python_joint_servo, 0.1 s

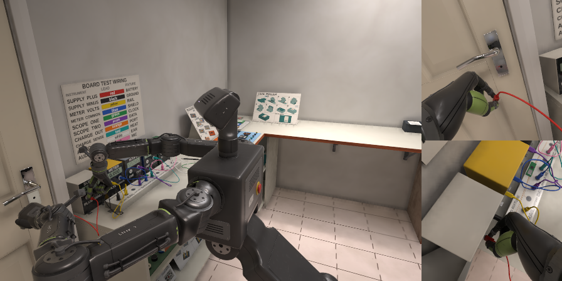R joints 92 -4 -88 45 75 -87 148, 635 48 81, 29 52 -80, 4 -85 -53, 0, tips 15 37 123, 16 57 125, 7 45 63, -10 43 56, -22 42 51. L joints 106 74 -113 113 27 -30 91, 574 306 138, 51 -29 -81, -86 -14 -49, 1, tips 15 -35 125, 16 -55 126, 6 -45 63, -10 -43 56, -22 -42 51. Torso joints 287. Base. Camera -261 756 665, 39 -86 -32, -91 -41 -2
right.servo_j([1.603, -0.075, -1.532, 0.792, 1.309, -1.522, 2.575])
right.gripper.move(0.000)
right.move_thumb(0.015, 0.037, 0.123)
right.move_index(0.016, 0.057, 0.125)
right.move_middle(0.007, 0.045, 0.063)
right.move_ring(-0.010, 0.043, 0.056)
right.move_little(-0.022, 0.042, 0.051)
left.servo_j([1.845, 1.298, -1.973, 1.965, 0.464, -0.518, 1.596])
left.gripper.move(0.001)
left.move_thumb(0.015, -0.035, 0.125)
left.move_index(0.016, -0.055, 0.126)
left.move_middle(0.006, -0.045, 0.063)
left.move_ring(-0.010, -0.043, 0.056)
left.move_little(-0.022, -0.042, 0.051)
torso.move(0.287)
base.move(0.000, 0.000, 0.000)

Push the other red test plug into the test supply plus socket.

right.servo_j([1.603, -0.095, -1.531, 0.756, 1.305, -1.512, 2.559])
right.move_thumb(0.020, 0.070, 0.106)
right.move_index(0.024, 0.020, 0.102)
right.move_middle(0.007, 0.045, 0.062)
right.move_little(-0.022, 0.041, 0.051)
left.servo_j([1.844, 1.297, -1.973, 1.963, 0.463, -0.517, 1.597])
left.gripper.move(0.000)
left.move_thumb(0.018, -0.057, 0.117)
left.move_index(0.020, -0.035, 0.117)
left.move_ring(-0.010, -0.042, 0.056)
